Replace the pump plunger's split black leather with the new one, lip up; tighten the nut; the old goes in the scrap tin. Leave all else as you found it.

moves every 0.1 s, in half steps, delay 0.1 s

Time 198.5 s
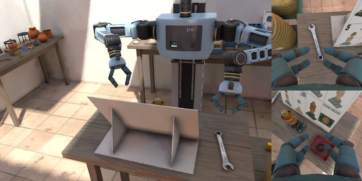C530 R472634492515582445404500473039t519472631i519528631m481527631r481473631e438594595 L581644429481587454408500539030t519523609i519477609m481477609r481523609e660600489

hold
hold
hold
hold
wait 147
done
